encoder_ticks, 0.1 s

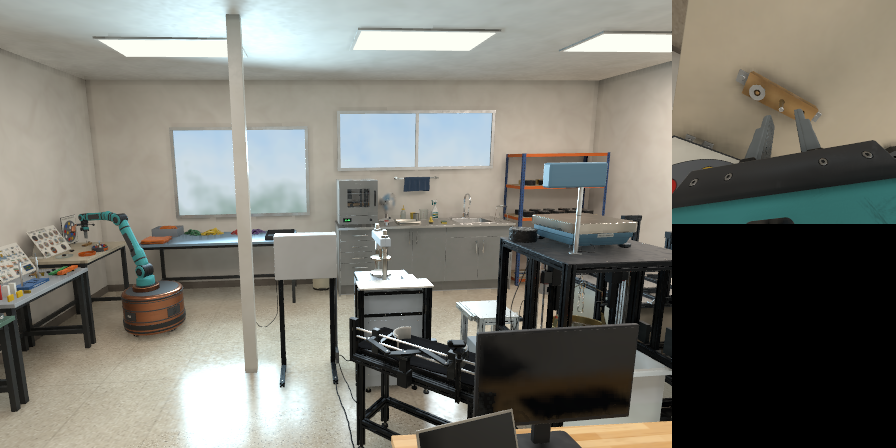R joints 41 23 72 0 85 -69, 684 -542 94, 0 0 -100, -47 88 0, 30. Base. Camera -508 4426 897, -33 -93 -16, -94 33 -1
2515,2305,2866,2051,3017,1264,30,0,0,2048

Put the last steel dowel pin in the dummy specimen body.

2517,2307,2870,2052,3010,1260,30,0,0,2048
